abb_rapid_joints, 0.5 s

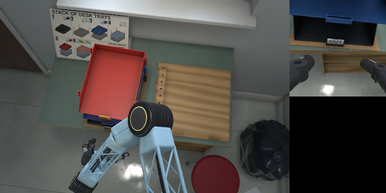R joints -19 89 43 116 41 -92 60, 490 412 111, 76 -3 -65, 2 -100 7, 80, tips 0 -52 176, 30 125 157, 0 50 178, -30 125 157. Torso joints 751. Camera 283 157 1522, 33 7 -94, 21 -98 0
MoveAbsJ [-18.8,88.7,43.4,115.9,41.4,-92.1,59.8], vmax, fine, tool0;
g_MoveTo 79.5;
Set_thumb [0.0,-52.5,175.7];
Set_index [30.3,124.7,156.7];
Set_middle [0.0,50.3,178.1];
Set_ring [-30.3,124.8,156.7];
Set_torso [750.8];

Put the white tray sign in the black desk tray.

Stop;
